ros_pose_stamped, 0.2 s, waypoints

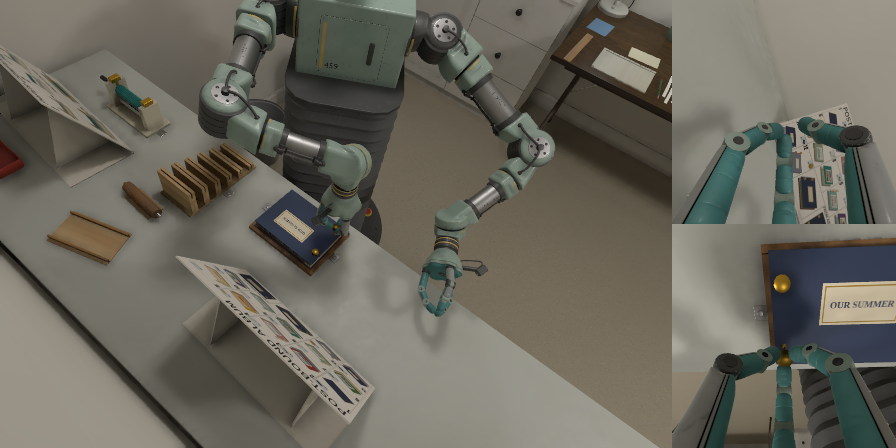R 449 35 77, 0 1 -100, -90 -43 0, 12, tips 0 -13 146, 13 7 146, -13 7 146. L 643 285 89, 98 -17 -8, 11 16 98, 12, tips 0 27 147, 8 -4 147, -5 -3 145. Base. Camera 1060 -15 968, -57 4 -82, -10 99 12
right_pose: {position: {x: 0.4489, y: 0.0350, z: 0.0773}, orientation: {x: -0.845, y: 0.534, z: 0.002, w: 0.002}}
right_gripper: {position: 0.0123}
right_thumb: {thumb_x: 0.0000, thumb_y: -0.0130, thumb_z: 0.1460}
right_index: {index_x: 0.0131, index_y: 0.0072, index_z: 0.1458}
right_middle: {middle_x: -0.0126, middle_y: 0.0073, middle_z: 0.1460}
left_pose: {position: {x: 0.6426, y: 0.2851, z: 0.0894}, orientation: {x: 0.520, y: 0.520, z: 0.388, w: 0.555}}
left_gripper: {position: 0.0120}
left_thumb: {thumb_x: 0.0000, thumb_y: 0.0266, thumb_z: 0.1465}
left_index: {index_x: 0.0084, index_y: -0.0044, index_z: 0.1471}
left_middle: {middle_x: -0.0053, middle_y: -0.0026, middle_z: 0.1449}
base: {forward: 0.0000, left: 0.0000, turn_left: 0.000}

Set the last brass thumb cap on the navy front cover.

right_pose: {position: {x: 0.4492, y: 0.0348, z: 0.0719}, orientation: {x: -0.845, y: 0.534, z: 0.002, w: 0.002}}
right_gripper: {position: 0.0001}
right_thumb: {thumb_x: 0.0000, thumb_y: -0.0029, thumb_z: 0.1412}
right_index: {index_x: 0.0004, index_y: 0.0002, index_z: 0.1387}
right_middle: {middle_x: 0.0003, middle_y: 0.0002, middle_z: 0.1388}
left_pose: {position: {x: 0.6427, y: 0.2850, z: 0.0894}, orientation: {x: 0.520, y: 0.520, z: 0.389, w: 0.555}}
left_gripper: {position: 0.0100}
left_index: {index_x: 0.0068, index_y: -0.0044, index_z: 0.1466}
left_middle: {middle_x: -0.0040, middle_y: -0.0024, middle_z: 0.1444}
base: {forward: 0.0001, left: 0.0000, turn_left: 0.000}
